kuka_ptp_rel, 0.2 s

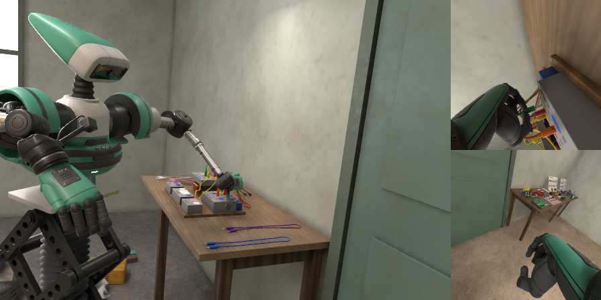R joints 57 104 -50 126 84 -51 51, 428 -354 268, 7 28 -96, 97 -25 -1, 10, tips 17 29 106, 18 65 108, 7 44 74, -10 40 66, -21 39 59. L joints 23 88 -56 102 18 -101 57, 250 664 107, -71 61 -36, -64 -77 -3, 0, tips 17 -36 106, 19 -56 107, 6 -45 62, -10 -43 56, -22 -42 51. Torso joints 308. Base. Camera 885 -832 545, -40 90 -16, 90 42 9

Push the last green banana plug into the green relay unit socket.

R: PTP_REL {A1 -0.01, A2 -0.05, A3 0.01, A4 -0.03, A5 -0.03, A6 -0.03, A7 0.01}
L: PTP_REL {A1 -0.18, A2 -0.77, A3 -0.14, A4 -0.76, A5 -0.45, A6 0.18, A7 0.17}
